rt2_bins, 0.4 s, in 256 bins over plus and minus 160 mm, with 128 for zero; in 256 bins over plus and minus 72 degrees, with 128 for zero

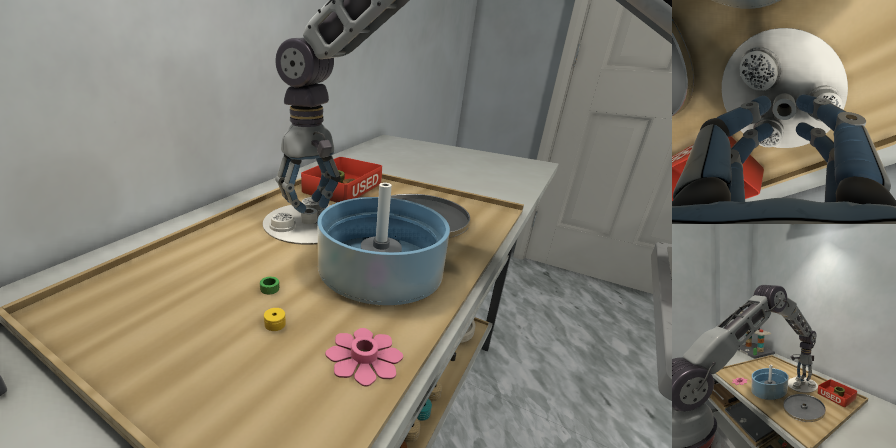R 958 68 58, -1 -1 -100, 48 88 -1, 28, tips 18 -22 146, 18 22 147, -18 22 146, -18 -22 147. Base. Camera 509 640 362, 50 -75 -44, -83 -56 1

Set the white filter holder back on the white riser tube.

0 128 128 114 129 128 127 229 128 134 128 128 121 128 128 122 128 128 133 128 128 128 128
